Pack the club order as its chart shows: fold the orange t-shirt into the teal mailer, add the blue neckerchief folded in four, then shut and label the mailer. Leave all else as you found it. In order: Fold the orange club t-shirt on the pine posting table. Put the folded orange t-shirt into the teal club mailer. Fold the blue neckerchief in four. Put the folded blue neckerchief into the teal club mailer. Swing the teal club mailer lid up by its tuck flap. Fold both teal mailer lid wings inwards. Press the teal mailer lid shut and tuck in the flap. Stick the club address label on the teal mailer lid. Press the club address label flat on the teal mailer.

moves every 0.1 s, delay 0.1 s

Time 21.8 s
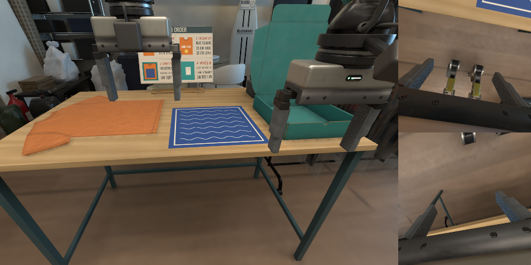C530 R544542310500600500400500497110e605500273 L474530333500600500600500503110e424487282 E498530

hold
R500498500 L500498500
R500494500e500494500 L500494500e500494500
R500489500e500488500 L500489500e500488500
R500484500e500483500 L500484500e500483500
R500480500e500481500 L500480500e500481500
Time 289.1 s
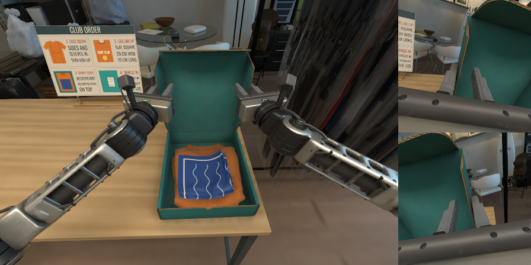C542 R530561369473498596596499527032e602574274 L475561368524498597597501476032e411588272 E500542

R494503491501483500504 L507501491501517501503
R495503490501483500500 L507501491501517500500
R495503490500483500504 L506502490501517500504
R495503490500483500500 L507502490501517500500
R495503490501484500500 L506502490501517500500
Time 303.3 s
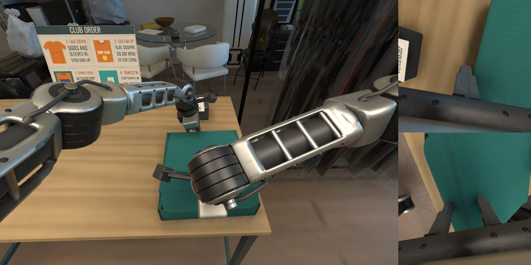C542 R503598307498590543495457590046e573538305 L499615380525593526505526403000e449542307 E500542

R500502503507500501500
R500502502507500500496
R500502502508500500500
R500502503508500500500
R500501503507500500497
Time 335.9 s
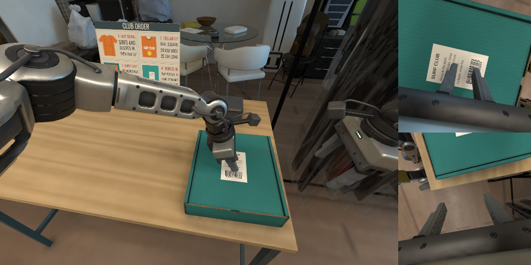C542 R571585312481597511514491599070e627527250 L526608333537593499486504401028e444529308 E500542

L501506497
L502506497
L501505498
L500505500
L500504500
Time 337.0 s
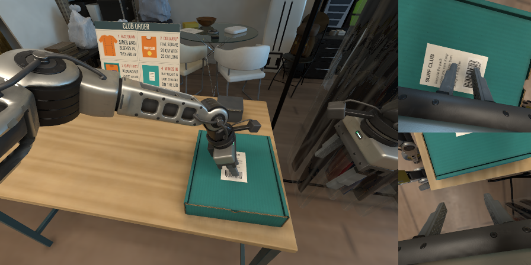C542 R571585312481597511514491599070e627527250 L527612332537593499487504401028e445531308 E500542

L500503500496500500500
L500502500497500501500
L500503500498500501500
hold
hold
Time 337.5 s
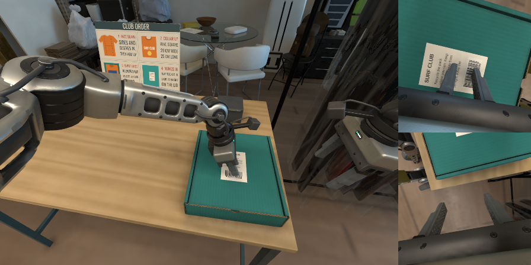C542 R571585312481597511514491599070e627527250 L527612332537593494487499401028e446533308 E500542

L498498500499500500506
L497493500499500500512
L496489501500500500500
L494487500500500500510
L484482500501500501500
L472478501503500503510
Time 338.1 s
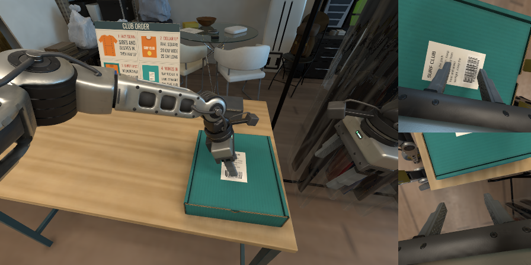C542 R571585312481597511514491599070e627527250 L525608332537593493487498401050e443531308 E500542

L466476501503500503500
L466476500503500503510
L467476501503500503500
L467477501503500503500
L462481499502500502500
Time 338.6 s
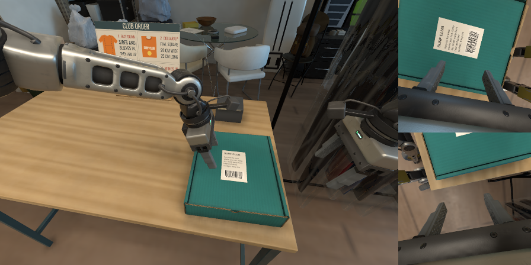C542 R571585312481597511514491599070e627527250 L510596332533594498487503401070e428518305 E500542

L456486497501500502505
L454489496501500502500e464489482
L454490496
L455489496501500501500
L454489496502500502505
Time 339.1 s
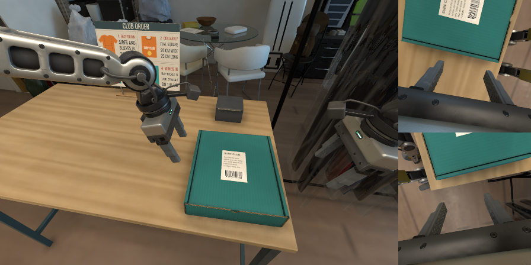C542 R571585312481597511514491599070e627527250 L487587331529596502487506401075e408512295 E500542

L454489496502500502500
L458490497501500502500
L474494498
hold
hold
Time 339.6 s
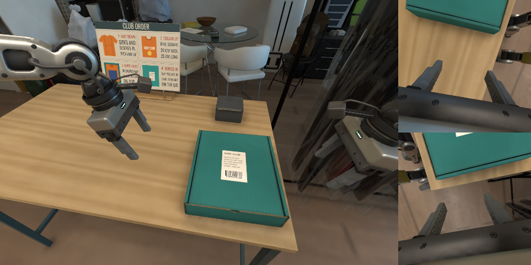C542 R571585312481597511514491599070e627527250 L462581329527596505487509401080e392512283 E500542

hold
hold
hold
hold
hold
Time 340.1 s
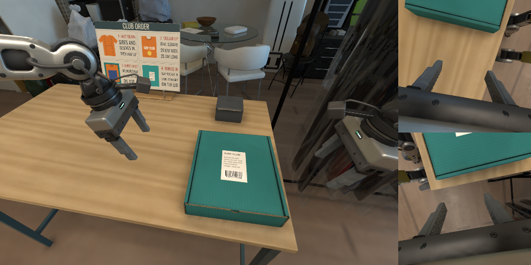C542 R571585312481597511514491599070e627527250 L462581329527596505487509401080e392512283 E500542

hold
hold
hold
hold
hold
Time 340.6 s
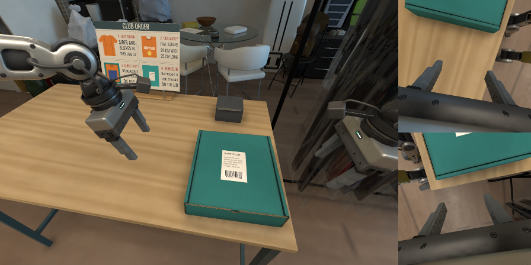C542 R571585312481597511514491599070e627527250 L462581329527596505487509401080e392512283 E500542

done
